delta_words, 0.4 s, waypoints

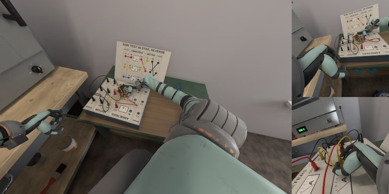R -103 507 398, -51 44 -74, -84 -7 54, 12, tips 15 22 91, 14 57 92, 5 36 62. L -262 384 144, 46 88 11, 24 0 -97, 11, tips 14 -22 90, 14 -57 92, 6 -36 62. Base. Head -46 46. Camera 609, 9 79 61, 99 -11 0

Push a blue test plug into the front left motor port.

R right 105 up 52 away 38 tipaway 10 cw 7 tipright 7 open 1t500499501i500500500m500500500 L right 1 close 1t500500500i500500500m500500500 E500500
